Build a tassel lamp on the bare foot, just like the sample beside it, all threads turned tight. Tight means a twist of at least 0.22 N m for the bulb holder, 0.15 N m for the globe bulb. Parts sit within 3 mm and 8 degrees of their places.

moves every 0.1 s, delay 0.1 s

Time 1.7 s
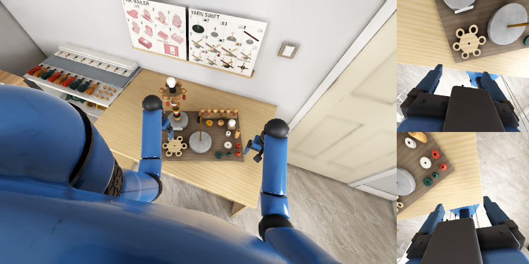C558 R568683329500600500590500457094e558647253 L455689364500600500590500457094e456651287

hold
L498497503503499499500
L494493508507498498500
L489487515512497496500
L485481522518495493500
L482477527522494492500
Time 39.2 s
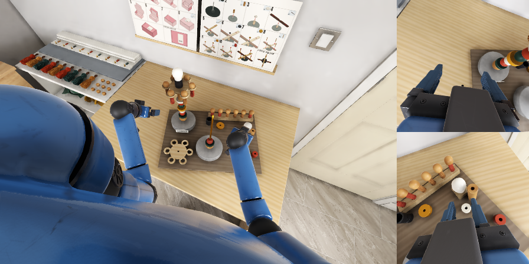C558 R561687365540571558582500443038e549648252 L438669387516577562597500475094e452653280

hold
hold
hold
hold
R500508501
R500517501
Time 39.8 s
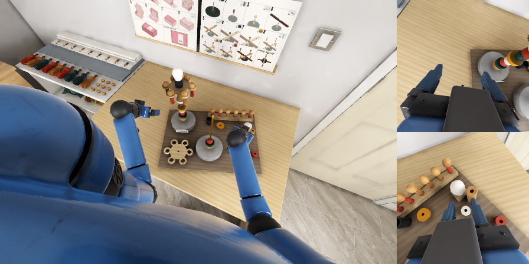C558 R562690366541571557581500442038e549647253 L438668387516577562597500475094e452653280

R500524500
R500527500
R500524500
R500518499
R500510499
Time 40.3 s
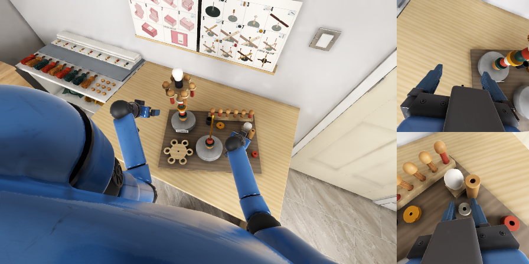C558 R562702366541571557581500442038e549647254 L438669387516577562597500475094e452653280

hold
hold
R500500500500501500462
hold
hold
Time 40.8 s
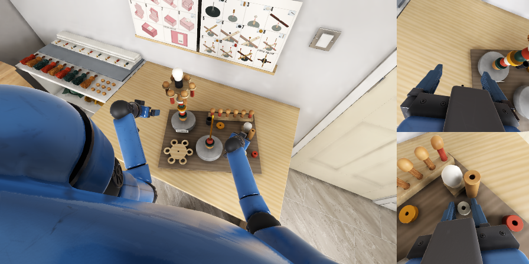C558 R562703366542571557581500441038e549647254 L438668387516577562597500475094e452653280

hold
hold
hold
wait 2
R500489499
R500478499
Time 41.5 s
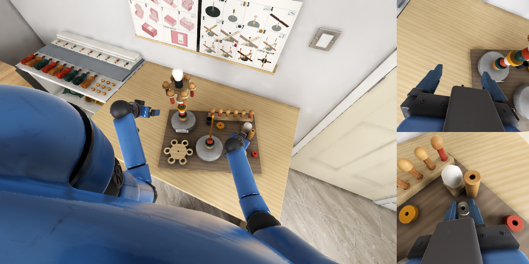C558 R562702366542571557581500441029e549647254 L438669387516577562597500475094e452653280

R499465500
R498456499500498500500
R490454497500492500500
R483456495500487500500
R478458493500484500500
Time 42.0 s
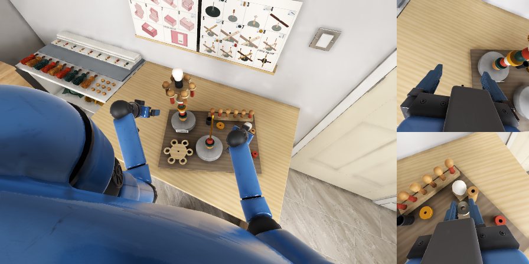C558 R558679364535571561587500450029e549648250 L438669387516577562597500475094e452653280

R476460492500483500500
R475460492500482500500
R475461492500482500500
R475461491500482500500
R475461491499482500500
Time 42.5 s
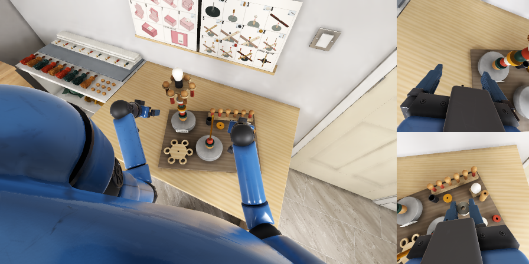C558 R545659360515571569598500479029e549649248 L438668387516577562597500475094e452653280

R475460491499482500500
R475460491500482501500
R474460492500482501500
R473460492500483500500
R468460495500485500500
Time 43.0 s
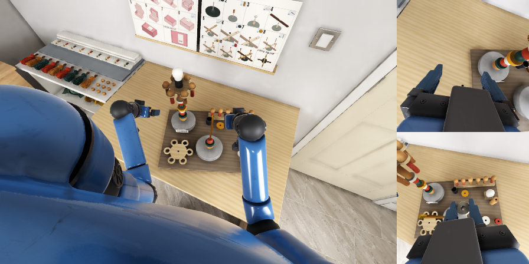C558 R530635355489571569599500516029e547646255 L438668387516577562597500475094e452653280

R465465498500488501500
R467478497501492501500
R471493495501496500500
R482502496
R494506498
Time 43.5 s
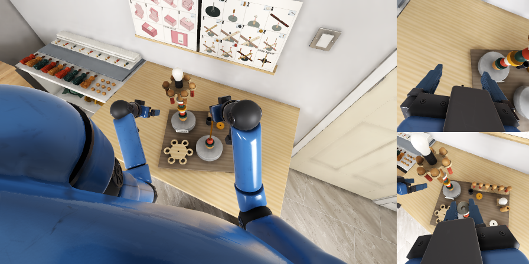C558 R515625353480571568596500529029e541643261 L438669387516577562597500475094e452652280

hold
R501502500 L501499500
hold
hold
hold
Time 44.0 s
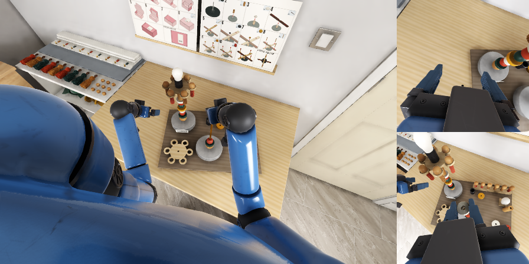C558 R514627353480570568596500528029e542643260 L439668387516577562597500475094e452653280

R500501500
R500503500
R500505501
R500505501
R500505500
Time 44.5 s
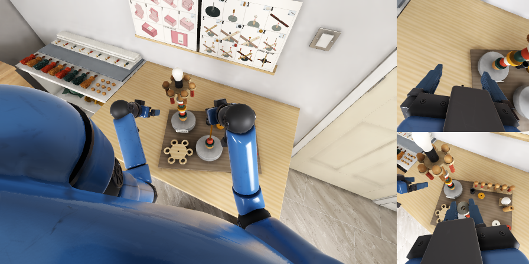C558 R514629353480570568596500528029e542644259 L439668387516577562597500475094e452653280

R500505499
R500505499
R500505500
R500504500
hold
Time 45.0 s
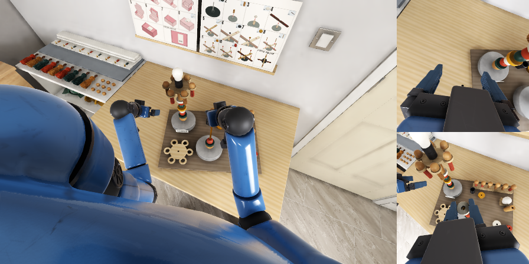C558 R514631353480570568596500528029e542645257 L439668387516577562597500475094e452653280

hold
hold
R500509500
R500520500
R500531500
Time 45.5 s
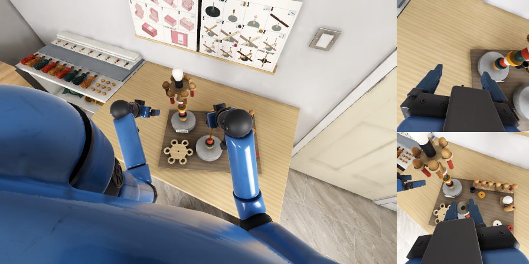C558 R514636353480571568596500528029e543646255 L439668387516577562597500475094e452653280

R500540500
R499544500
R499546500
R499546500
R500545500
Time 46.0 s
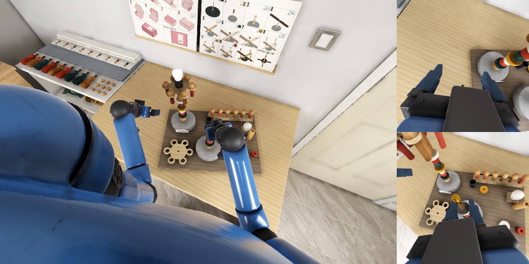C558 R514662353480570568596500528029e546650243 L438668387516577562597500475094e452653280

R499539500
R499532500
R499522499
R500515499500499500513
R500508500
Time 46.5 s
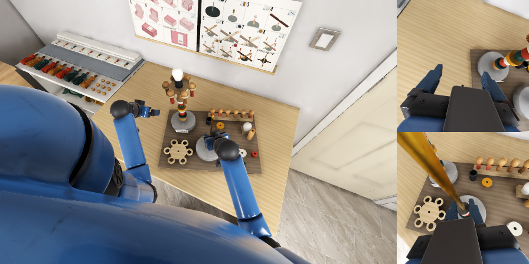C558 R514675353480570568596500529029e548652238 L438668387516577562597500475094e452653280

R499502500499500500500
hold
hold
hold
R503493494
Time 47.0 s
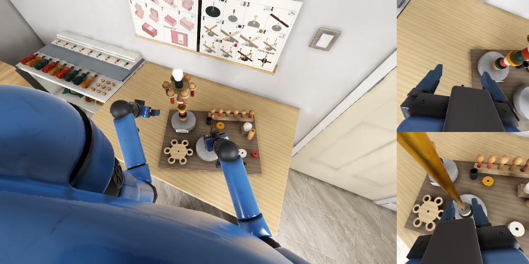C558 R514675353480571568596500529042e548652238 L439668387516577562597500475094e452653280

R507486487500500500518
R519484482499500500500
R532486480497500499500
R543492483495500498500
R547498491494499498500
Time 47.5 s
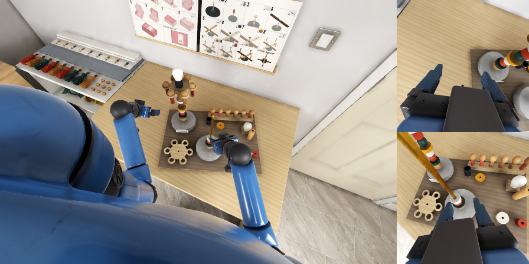C558 R529669344481574564596500529060e551653232 L439668387516577562597500475094e452653280

R540506509
R528513528498500499500
R510518540500501500500
R497518546502501500500
R490518548503500500500
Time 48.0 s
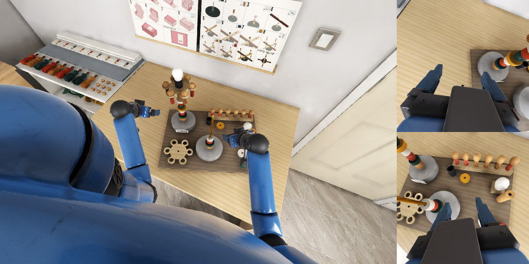C558 R538676359481575563596500529060e553650244 L438668387516577562597500475094e452652280

R489518548503500501500
R489518547503501501500
R489517546503501501500
R490514539503500501500
R492511530503500501500
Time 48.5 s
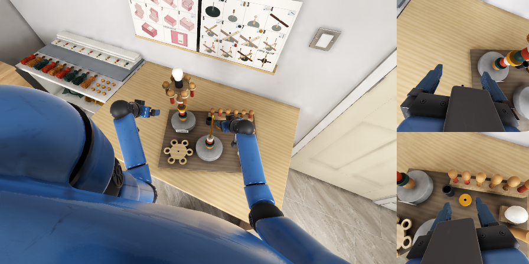C558 R533686385479572567596501529060e550642265 L439668387516577562597500475094e452653280

R495508520
R497504511
R498501504
R499500501
hold
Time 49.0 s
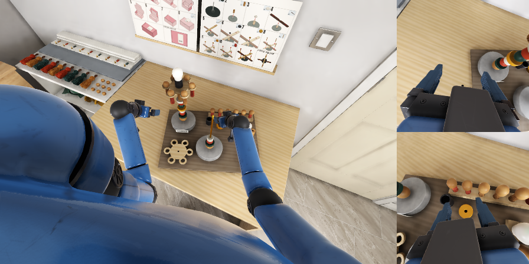C558 R532688390479571568596500529060e550638271 L439668387516577562597500475094e452653280

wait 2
R499508500
R499517500
R500524500
R500528500
R500525499
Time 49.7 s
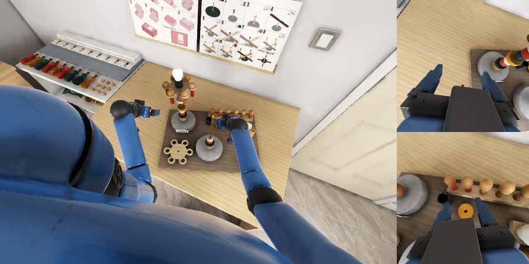C558 R531698390479571567596501529060e549637273 L439668387516577562597500475094e452653280

R500518499
R500509499
hold
R500499500
R500500500500500500460
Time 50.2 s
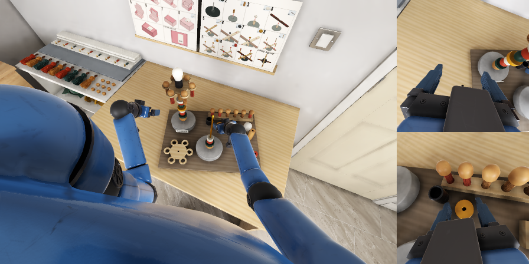C558 R531703390479571568596500529060e549635274 L439668387516577562597500475094e452653280

R500500500500500500460
R500500500500500500460
hold
R500499500500500500460
R500499500500500500490
R500499500501500500490
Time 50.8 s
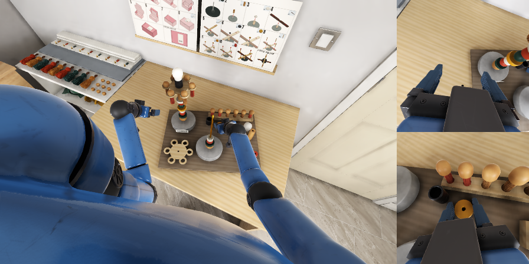C558 R531703390479571568596501529045e549635275 L439668387516577562597500475094e452653280

R500500500501500500490
hold
hold
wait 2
R500490499
R500479499
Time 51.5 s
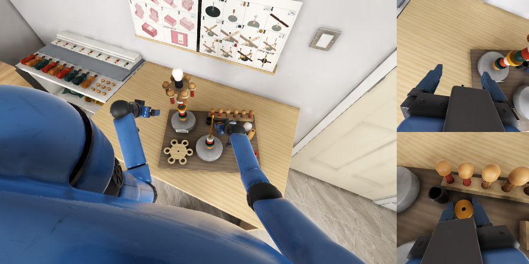C558 R531701390479570568596500529045e549636273 L439668387516577562597500475094e452653280

R500468498499501499500
R500459496499502500500
R500453494499502500500
R501451493500502500500
R501451493500502500500
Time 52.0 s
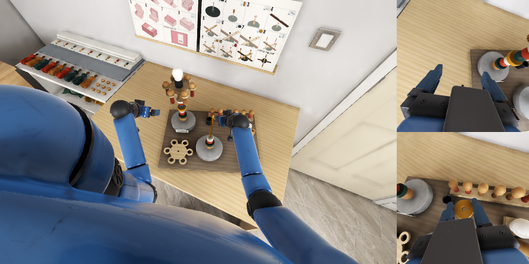C558 R532676387482571568597500525045e549640268 L439668387516577562597500475094e452653280

R500451493499502500500
R500451493499502499500
R499451491499502500500
R496453487500502500500
R492454483
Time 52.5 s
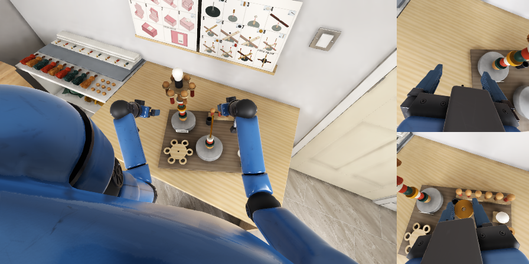C558 R531650381485572568598500521045e548640268 L439668387516577562597500475094e452653280

R487457478500499500500
R484460474500498500500
R481465471500497500500
R478469468500497500500
R478471467501496500500
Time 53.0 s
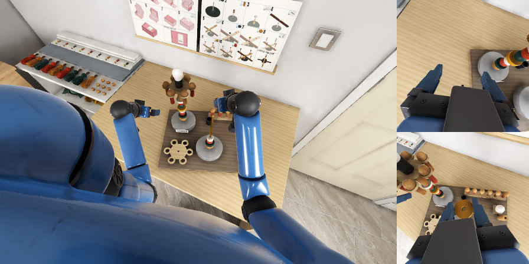C558 R522632367483571568597500525045e544640266 L439668387516577562597500475094e452653280

R478474467501496500500
R481485471
R486498477
R492505486 L500500500
R497507495
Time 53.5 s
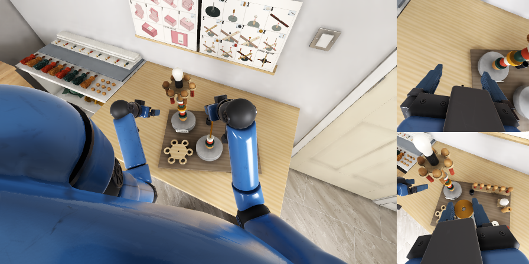C558 R514626353481571568596499528045e541643261 L439668387516577562597500475094e452653280

R499505500
R500502500
hold
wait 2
R500501500
R501503500
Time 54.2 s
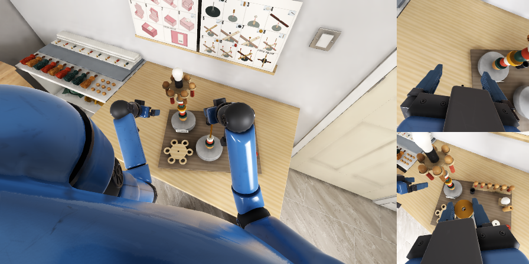C558 R514627353481571568596500528045e541643260 L439668387516577562597500475094e452653280

R501505500
R500505500
R500505500
R500504500
R500504500
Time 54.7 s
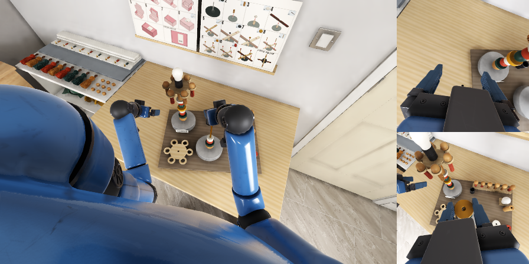C558 R514630353481571568596500528045e542644259 L439668387516577562597500475094e452653280

R500505500
R500504499
hold
hold
R500500500
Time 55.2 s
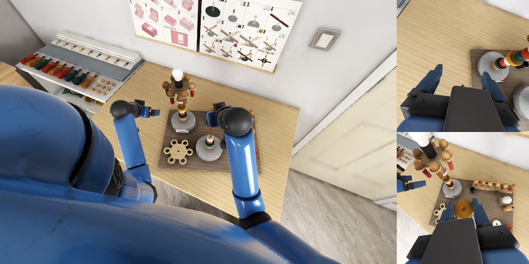C558 R514632353481571568596500528045e542645257 L439668387516577562597500475094e452653280

hold
R500504500
R500512500
R500522500
R500532500
R500538500
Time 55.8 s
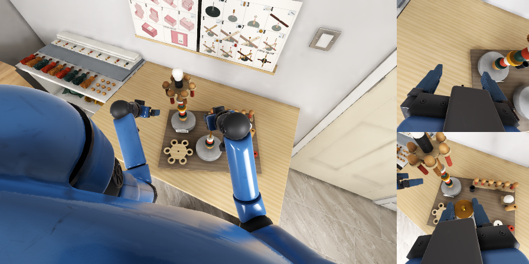C558 R514643353481571568596499528045e544647252 L438668387516577562597500475094e452653280

R500541499
R500542499
R500541500
R500536500
R500530499
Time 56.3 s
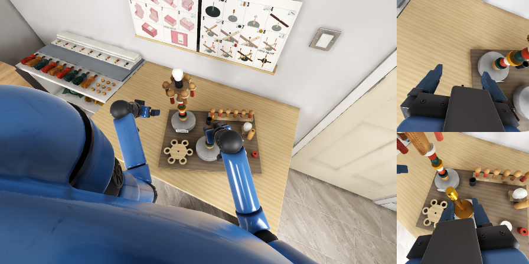C558 R514664353480571568596500528045e547651242 L438668387516577562597500475094e452653280

R500522499
R500515500
R500509500500500500514
hold
hold
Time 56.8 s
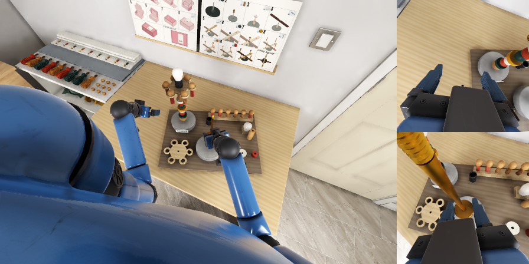C558 R514671353480571568596500528048e548651240 L439668387516577562597500475094e452653280

R500500499
hold
hold
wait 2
R502494495
R504488488
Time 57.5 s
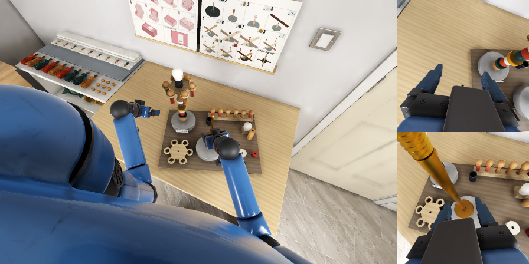C558 R514670352481571568596500528059e548651239 L439668387516577562597500475094e452653280

R511489480502502501500
R518496474503505501500
R526508474504509501500
R531519478504511501500
R532525487501511501500
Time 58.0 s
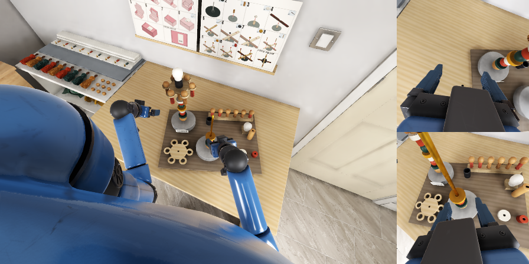C558 R523670341486567573598500519059e553654223 L439668387516577562597500475094e452653280

R530526496497510500500
R523522502496508499500
R515515504496505499500
R508507502
R502502500499501500500
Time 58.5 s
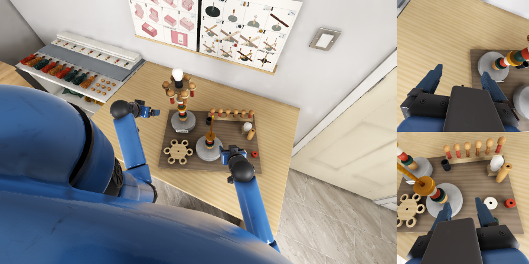C558 R536681339497571571600500505059e553654221 L439668387516577562597500475094e452652280

R500500499
hold
R500499500 L500499500
R500495500e500495500 L500495500e500495500
R500487500e500487500 L500487500e500487500
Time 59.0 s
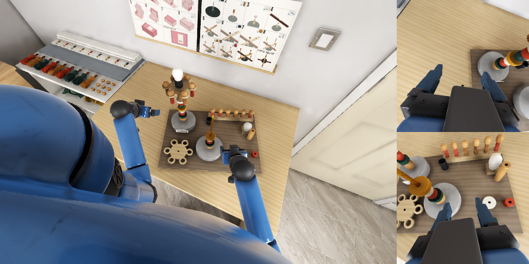C558 R536681339497571571600500504059e553654221 L439668387516577562597500475094e452653280

R500480500e500481500 L500480500e500481500
R500478500e500479500 L500477499e500479501
R500480500e500479499 L500480499e500479500
R500486500e500484499 L500486500e500484499
hold
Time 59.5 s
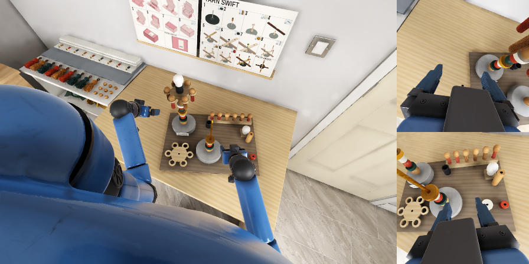C558 R536681340497571571600500504059e553654221 L438668387516577562597500475094e452653280

hold
hold
hold
hold
R505504497500501500488
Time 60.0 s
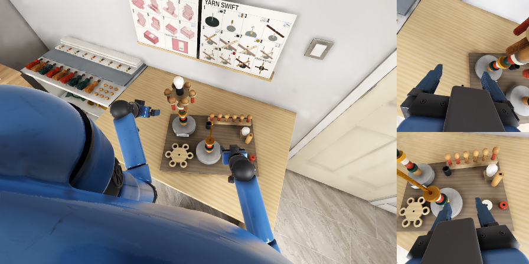C558 R536681340497571571600500504059e553654221 L439668387516577562597500475094e452653280

R512510493500502500500
R520517489500504500500
R526522487500505500500
R529525485500506500500
R529524485500506500500
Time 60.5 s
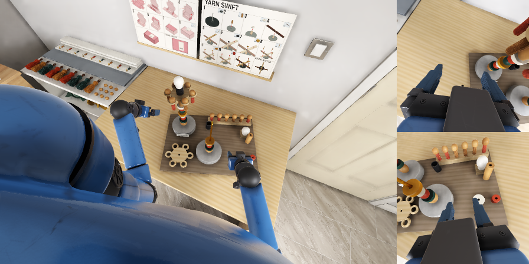C558 R547691334502571570600500497047e554653213 L439668387516577562597500475094e452653280

R524520488501505500500
R518515491500504500500
R511509494500503499500
R507506497
hold
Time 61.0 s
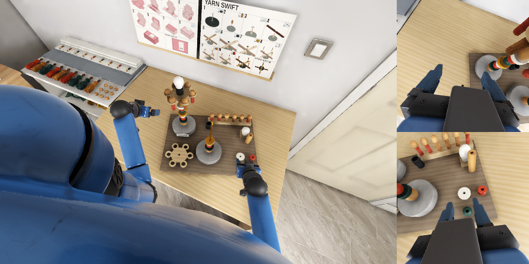C558 R556699329507571571600500490047e554653208 L439668387516577562597500475094e452653280

R501500500
hold
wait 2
R500508500
R500517500
R500525500
